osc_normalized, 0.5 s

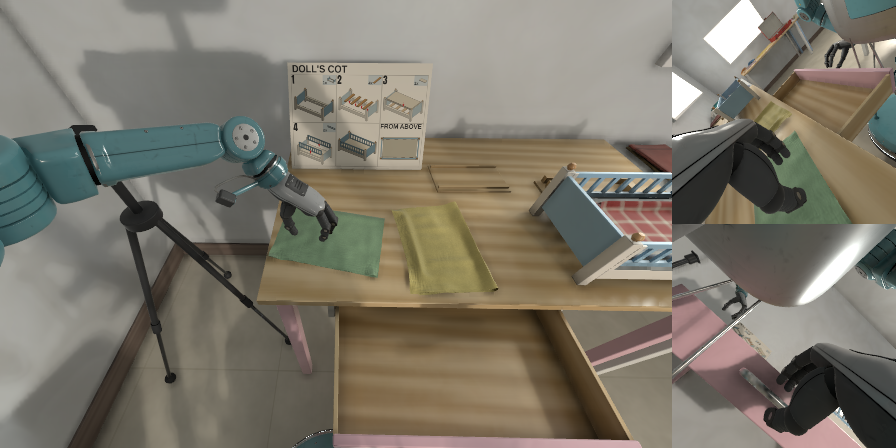R 124 -243 720, 86 0 -50, 50 0 86, 36, tips 15 21 124, 21 72 125, 4 72 125. L 520 58 883, 0 0 -100, 17 99 0, 46, tips 15 -16 124, 21 -77 126, 4 -77 125. Base. Head 0 49. Camera 165 0 1312, 66 0 -75, 0 -100 0

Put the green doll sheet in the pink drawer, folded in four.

[-0.016, -0.087, 0.261, -0.022, 0.133, 0.139, 0.26, 0.000, 0.000, 0.000, 0.000, 0.000, 0.000, 0.000, 0.000, 0.000, 0.000, 0.000, 0.000, 0.000, 0.000, 0.000, 0.04, 0.000, 0.000, 0.000, 0.000, 0.000, 0.000, 0.000, 0.000, 0.000, 0.000, 0.000, 0.000, 0.000, 0.000]
